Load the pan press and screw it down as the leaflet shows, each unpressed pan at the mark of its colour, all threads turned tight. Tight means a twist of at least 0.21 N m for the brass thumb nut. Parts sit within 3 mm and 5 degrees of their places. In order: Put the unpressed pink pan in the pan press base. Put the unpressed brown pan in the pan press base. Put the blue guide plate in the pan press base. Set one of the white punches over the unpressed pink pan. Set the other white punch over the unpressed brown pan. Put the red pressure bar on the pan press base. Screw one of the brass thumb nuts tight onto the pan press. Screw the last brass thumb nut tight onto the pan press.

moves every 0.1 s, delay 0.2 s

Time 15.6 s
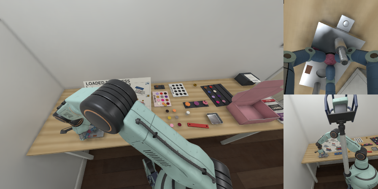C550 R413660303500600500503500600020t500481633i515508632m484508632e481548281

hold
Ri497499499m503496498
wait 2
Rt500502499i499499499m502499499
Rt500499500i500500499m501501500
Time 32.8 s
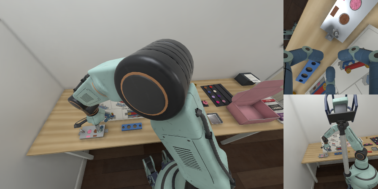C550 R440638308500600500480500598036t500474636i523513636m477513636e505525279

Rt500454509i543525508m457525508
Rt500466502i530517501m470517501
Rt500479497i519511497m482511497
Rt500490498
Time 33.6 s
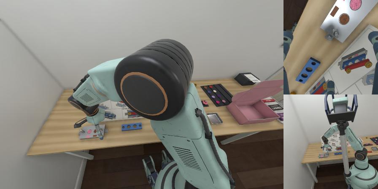C550 R440638308500600500480500598142t500418647i571541647m430541647e505525279

R517501503501501501500i490494500
R519501503502501502500t500509499i491495499m509495499
R523501503503501504500t500506500i491495500m509495500
R528502504504502506500t500505500i490494500m509494500
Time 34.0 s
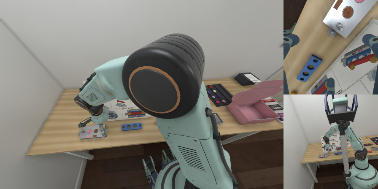C550 R448639309497600502481497598119t500432647i559534647m442534647e510522278

R531502505504502506500t500505500i490494500m510494500
R531502505503502504500t500506500i490494500m510494500
R530503505502502502500t500507500i490494500m510494500
R530504505501502500500t500508500i490494500m510494500
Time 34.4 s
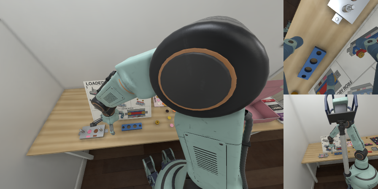C550 R461639311489599507485491598097t500439647i547527647m453527647e520516275

R530506505499502498500t500509500i491495500m509495500
R527508505497502496500t500509500i496498500m504498500
R526511506496502494500t500509500i496498500m504498500
R525514505496502493500t500509500i498499500
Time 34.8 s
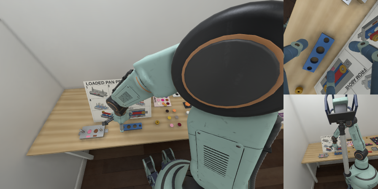C550 R473642313493600505488494599077t500449647i538522647m461522647e525514275

R519514504496502495500t500503500i493496499m507496499
R512513502497501497500t500515497i479488494m521488494
R507513502t500505499i494497499m506497499
R505513501500500499500t500501500i505503501m495503501
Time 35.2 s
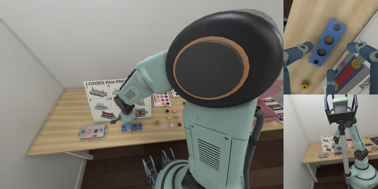C550 R481648314499600500489500599051t500461646i527515644m473515645e523517279

R503508501
hold
R500500500
hold
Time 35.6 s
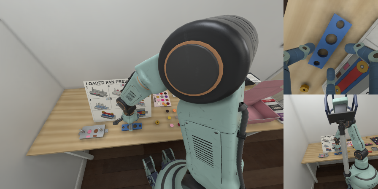C550 R482651315500600500489500599065t500458646i535520646m465520647e522518281

hold
R500507500
R501514500
R501519500
R500519500
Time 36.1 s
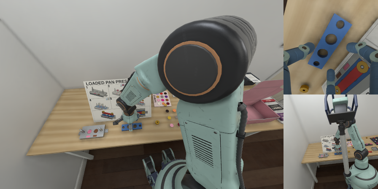C550 R482653315500600500489500599067t500458646i536521647m464521647e520519283

R500515500
R500510500500499500500
hold
R500501500
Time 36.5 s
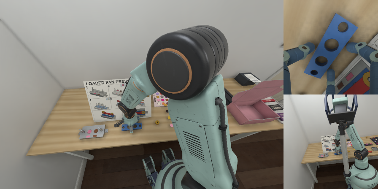C550 R482660315500600500489500599067t500458646i536521647m464521647e517523287

hold
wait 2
Rt500505500i496498500m504498500
hold
hold
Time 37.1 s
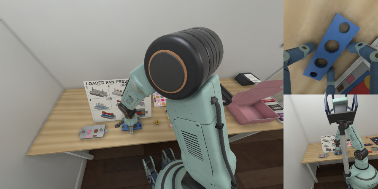C550 R482661315500600500489500599064t500460646i535520647m465520646e517523287

Rt500505500i496498500m504498500
Rt500505500i496497500m504498500
Rt500499500i499499500
Rt500499500m504497500
Rt500503499i497498499m503498499
Rt500508498i492495498m507496498
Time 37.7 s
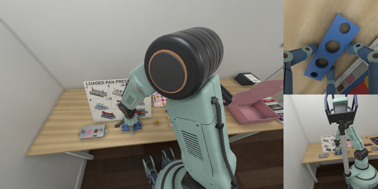C550 R482661315500600500489500599058t500462647i532519647m468519647e517523287

hold
R499497500m505496499
R499488500i496496499
R494477499t500507499
R484468498
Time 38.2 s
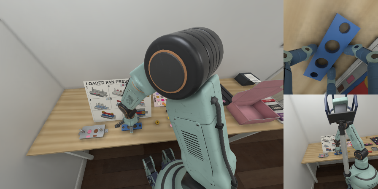C550 R482660314500600500489500599053t500464646i528518646m471518646e518522285

R473464496
R464466495i498495499m502495499
R457473495499501500500
R451481494
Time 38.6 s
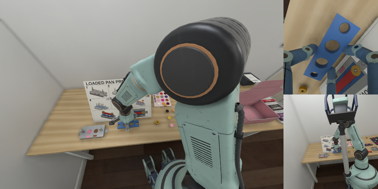C550 R474646313500600500488500599053t500464647i528518646m471518646e520518279

R449489493
R447494493
R447497493
R446498493
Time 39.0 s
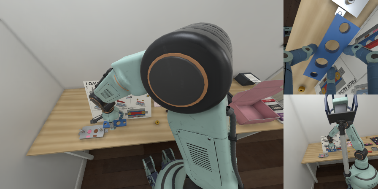C550 R453639311501600500489500599053t500464647i528518646m471518646e510522279

R448499494
R447501494
R456505494
R470511495i499494499m501495499
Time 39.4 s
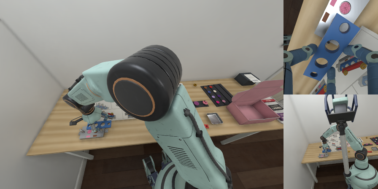C550 R429638308501600500489501599053t500464647i528518646m471518646e496531280

R484510498
R494505500
hold
hold
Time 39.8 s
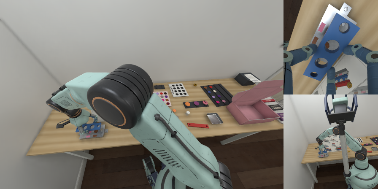C550 R418642307500600500489500599053t500464647i529517646m471518646e489537280

hold
hold
R501508500500501500500
R501515499
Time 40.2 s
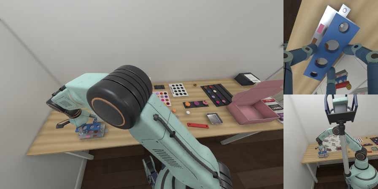C550 R418642307500600500489500599053t500464647i529517646m471518646e490537280

R500517499499501500500
R500514499
R500512500
R500510500
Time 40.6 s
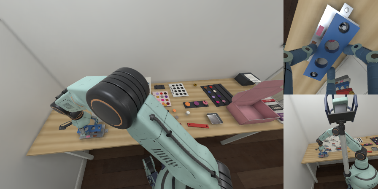C550 R418648306500600499491501600053t500464647i529517646m471518646e488540281

R500512500
R500515500
R500513500
R500509500
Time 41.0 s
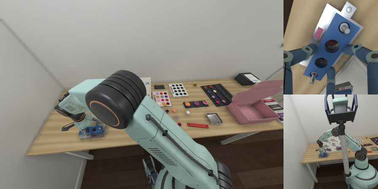C550 R418654306500600499491501600053t500464647i529517646m471518646e486542282

R500504500
hold
hold
hold
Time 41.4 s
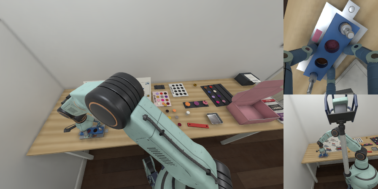C550 R418657306500600499491501600054t500463647i529518646m471518646e485544282

hold
R500500500t500504499i500498500m500498500
Rt500501500i499500500m501500500
Rt500498500i502501500m498501500
Rt500496500i504502500m496502500
Rt500496500
hold
Rt500499500i503501500m498501500
Rm498500500
hold
